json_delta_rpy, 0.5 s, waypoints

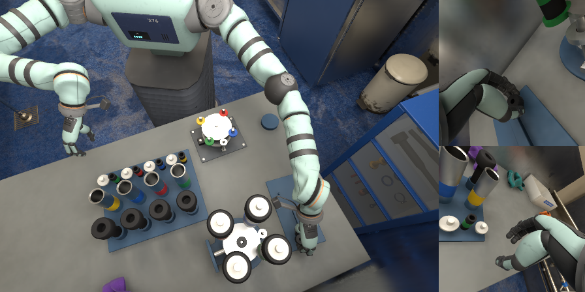R 521 -113 933, 1 -2 -100, 96 -29 2, 36, tips 13 15 105, 20 64 106, 5 63 106. L 693 541 826, 0 0 -100, -94 -34 0, 19, tips 12 -23 104, 20 -53 105, 6 -56 104. Base. Camera 771 334 1578, -42 -7 -91, -13 99 -2

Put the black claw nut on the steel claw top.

{"right": {"position": {"x": -0.3, "y": -0.1, "z": 0.2}, "rotation": {"roll": 0.0, "pitch": -0.1, "yaw": 0.0}, "thumb": {"thumb_x": 0.2, "thumb_y": 0.1, "thumb_z": 0.0}, "index": {"index_x": -0.3, "index_y": -0.1, "index_z": 0.0}, "middle": {"middle_x": 0.0, "middle_y": 0.1, "middle_z": 0.0}}, "left": {"position": {"x": -1.0, "y": -2.7, "z": 83.0}, "grip": 0.05, "thumb": {"thumb_x": 2.3, "thumb_y": -18.9, "thumb_z": -6.6}, "index": {"index_x": -1.7, "index_y": 10.7, "index_z": -3.6}, "middle": {"middle_x": -0.4, "middle_y": 9.0, "middle_z": -3.5}}, "base": {"forward": -0.1, "left": 0.0, "turn_left": 0.0}}
